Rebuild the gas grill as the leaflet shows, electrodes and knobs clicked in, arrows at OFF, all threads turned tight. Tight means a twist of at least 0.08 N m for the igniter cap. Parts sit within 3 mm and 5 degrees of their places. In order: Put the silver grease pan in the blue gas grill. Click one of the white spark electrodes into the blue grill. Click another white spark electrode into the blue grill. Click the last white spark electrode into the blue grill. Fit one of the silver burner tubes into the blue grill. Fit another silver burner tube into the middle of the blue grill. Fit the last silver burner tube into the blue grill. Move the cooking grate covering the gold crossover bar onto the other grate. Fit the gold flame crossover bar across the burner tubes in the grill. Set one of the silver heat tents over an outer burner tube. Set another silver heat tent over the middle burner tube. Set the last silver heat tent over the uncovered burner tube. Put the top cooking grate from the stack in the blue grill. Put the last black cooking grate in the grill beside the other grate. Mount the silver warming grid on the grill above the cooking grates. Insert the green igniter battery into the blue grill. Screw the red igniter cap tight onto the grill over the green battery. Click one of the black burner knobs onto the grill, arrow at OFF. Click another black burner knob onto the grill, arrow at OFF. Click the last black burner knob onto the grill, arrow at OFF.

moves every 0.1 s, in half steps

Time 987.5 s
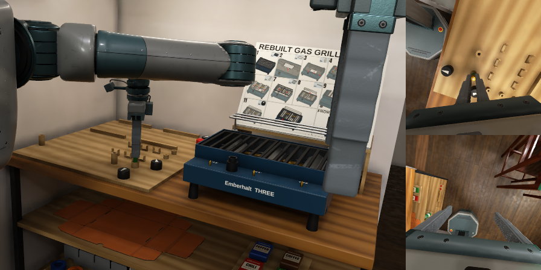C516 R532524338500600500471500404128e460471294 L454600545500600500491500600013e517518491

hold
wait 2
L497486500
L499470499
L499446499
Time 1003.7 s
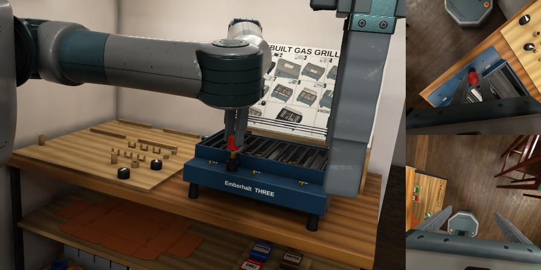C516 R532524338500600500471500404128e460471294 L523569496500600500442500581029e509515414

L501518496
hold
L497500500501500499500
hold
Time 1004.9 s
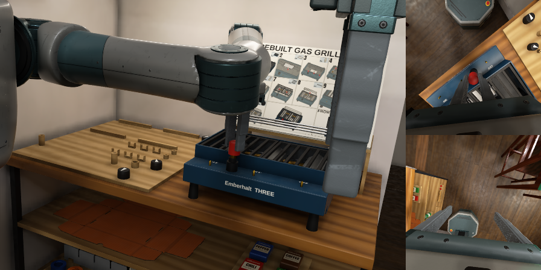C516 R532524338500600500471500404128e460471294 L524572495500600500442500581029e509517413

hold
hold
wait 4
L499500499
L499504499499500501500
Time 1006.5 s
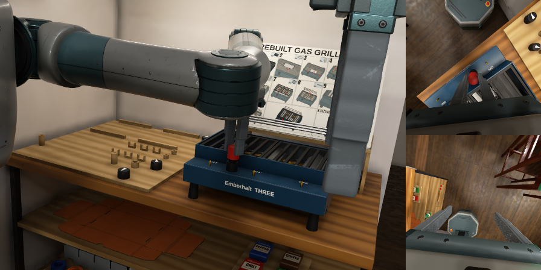C516 R532524338500600500471500404128e460471294 L523575495499600500442500581029e509519413

hold
L500490500
hold
hold
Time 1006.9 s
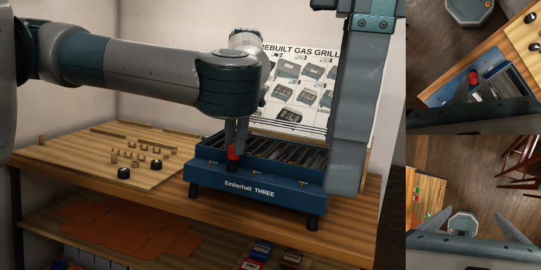C516 R532524338500600500471500404128e460471294 L523575495499600500442500581029e509518413

hold
L497488500
L497478500501500499500
L497478500
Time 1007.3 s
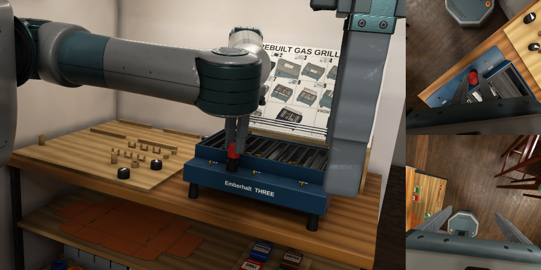C516 R532524338500600500471500404128e460471294 L523573495500600500442500581029e509517413

hold
hold
hold
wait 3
L497500500
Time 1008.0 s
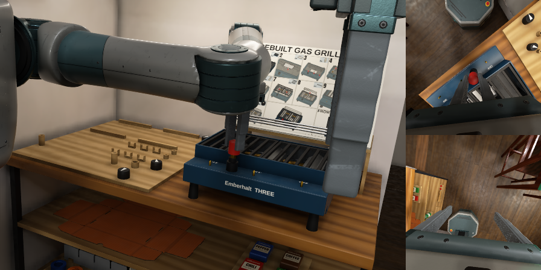C516 R532524338500600500471500404128e460471294 L523572495500600500442500581029e509517413

L497504500
L497508500
L497508500
L499508501
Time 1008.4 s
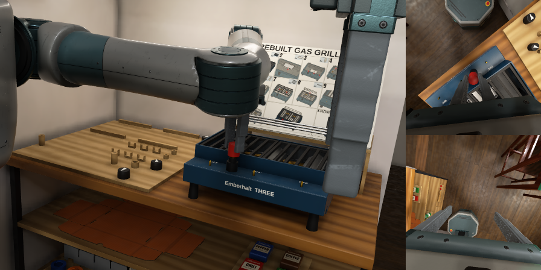C516 R532524338500600500471500404128e460471294 L523573495500600500442500581029e509517413

L499508501
L499510501
L497510500
L497510500
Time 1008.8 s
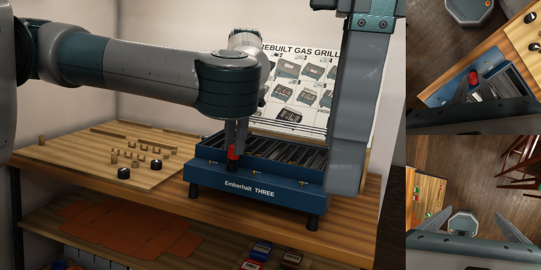C516 R532524338500600500471500404128e460471294 L523575496500600500442500581029e509519413

L497498500
hold
hold
hold
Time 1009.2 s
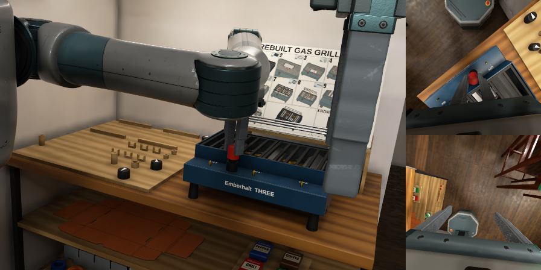C516 R532524338500600500471500404128e460471294 L523575496500600500442500581029e509519413

hold
hold
L500486500
L500476500
L497476500497500500500
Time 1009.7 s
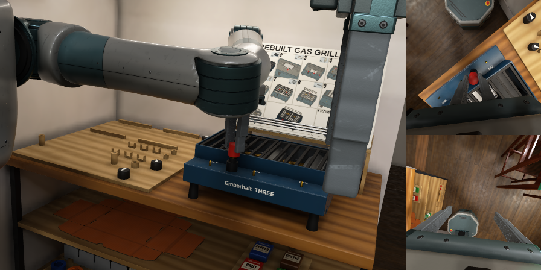C516 R532524338500600500471500404128e460471294 L524572495500600500442500581029e509518413

hold
hold
hold
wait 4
L499500501501498499500
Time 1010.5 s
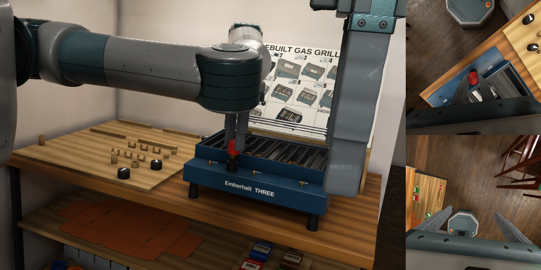C516 R532524338500600500471500404128e460471294 L523572495500600499442501581029e509516414

L500504500
L499506499503500500500
L497508500
L497510500
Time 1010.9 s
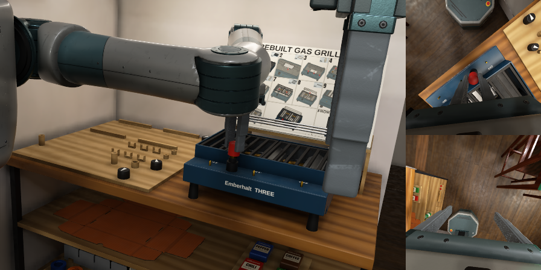C516 R532524338500600500471500404128e460471294 L523573495500600500442500581029e509517413

L497510500
L499510501
L499508501
L499508501
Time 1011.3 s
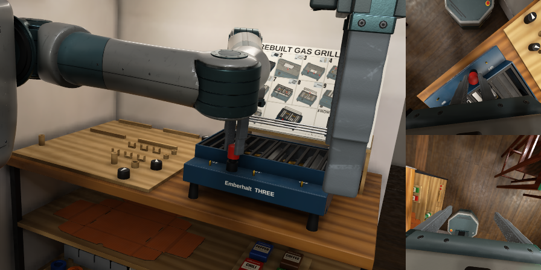C516 R532524338500600500471500404128e460471294 L523575496500600500442500581029e509519413

L497510500
L497508500
hold
L497498500
L499498499
hold
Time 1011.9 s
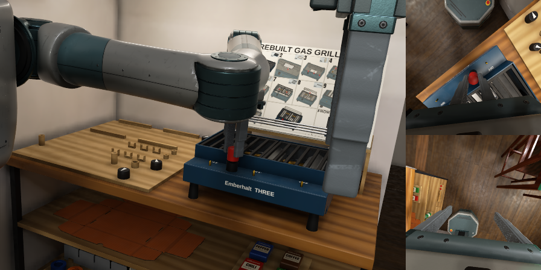C516 R532524338500600500471500404128e460471294 L523576496500600500442500581029e509520413

hold
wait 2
L499498499500522500500
L499498499500546500500
L499498499500580500500
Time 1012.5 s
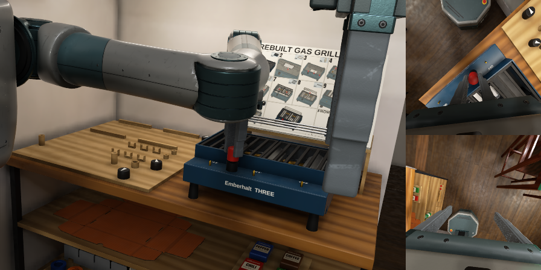C516 R532524338500600500471500404128e460471294 L523576496500600500451500587029e509520413

L499498499500606500500
L499498499500624500500
L499498499501630501500
L500498497501632501500
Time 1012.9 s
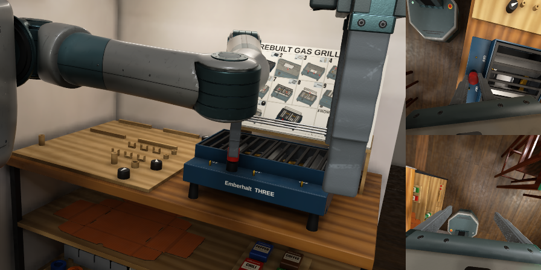C516 R532524338500600500471500404128e460471294 L523576496500600500516500599029e509520413

L500498497501632501500
L500498497500632500500
L500498497501632499500e499496499
L500498497501632499500
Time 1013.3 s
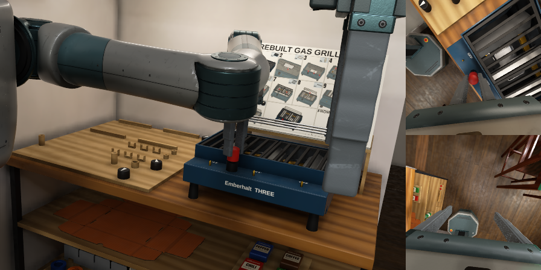C516 R532524338500600500471500404128e460471294 L523576496500600500581500558029e509520413

L500498497500632500500
L499498496500630500500
L499498496500630500500
L499498496500632500500
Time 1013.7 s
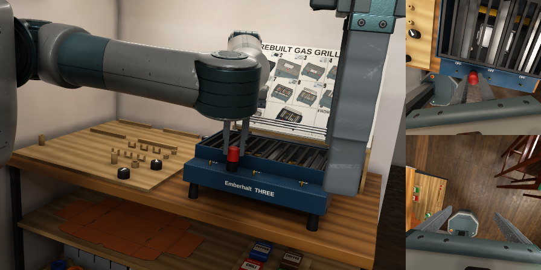C516 R532524338500600500471500404128e460471294 L523576496500600500599500484029e509519413

L499498496500632500500
L497498497500632500500
L497498497501632501500e497496494
L497498497501632501500
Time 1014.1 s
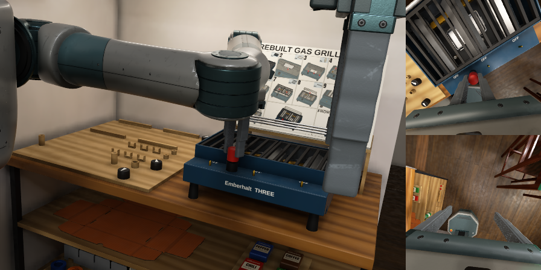C516 R532524338500600500471500404128e460471294 L523576496500600500558500419029e509519413

L497498497501632501500
L497498497501630501500
L497498497501630501500
L497498497501632501500
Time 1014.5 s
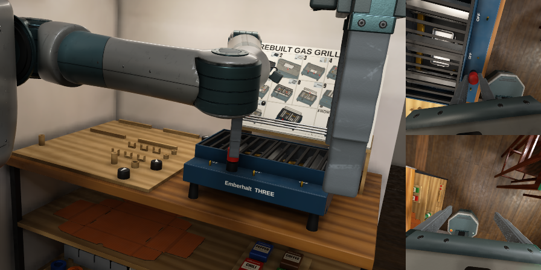C516 R532524338500600500471500404128e460470294 L524576496500600500484500401029e509518413

L496498499501632501500
L496498499501632501500
L496498499501628501500e499496499
L497498500503610500500
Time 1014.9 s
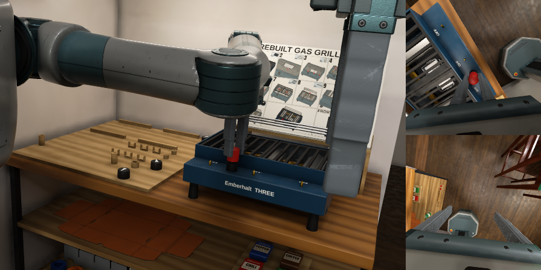C516 R532524338500600500471500404128e460470294 L523576496500600500419500441029e509518413

L497498500501584499500
L497498500500552500500
hold
hold
